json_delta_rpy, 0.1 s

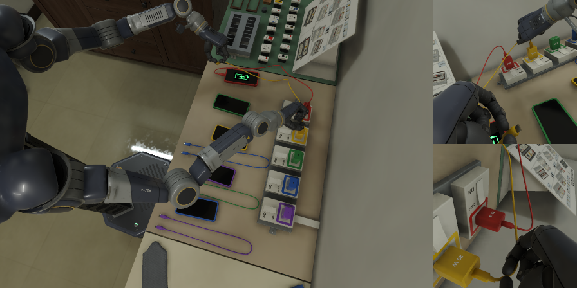R 800 -236 124, 64 -59 -49, 65 75 -6, 0, tips 15 39 107, 20 53 104, 7 44 67, -10 41 58, -21 40 53. L 635 138 142, -4 -42 -91, -73 64 -25, 2, tips 21 -33 108, 20 -54 108, 7 -46 62, -10 -43 56, -22 -42 51. Base. Camera 373 -459 920, 12 34 -93, 90 -42 -4

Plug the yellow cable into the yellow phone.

{"right": {"position": {"x": -0.4, "y": 0.2, "z": 0.3}, "thumb": {"thumb_x": -0.9, "thumb_y": -1.6, "thumb_z": 1.3}, "index": {"index_x": -0.9, "index_y": 0.0, "index_z": 1.1}, "middle": {"middle_x": 0.0, "middle_y": 0.0, "middle_z": -1.0}}, "left": {"position": {"x": -0.4, "y": 0.2, "z": 0.2}, "grip": 0.00}, "base": {"forward": -0.3, "left": 0.2, "turn_left": 0.0}}
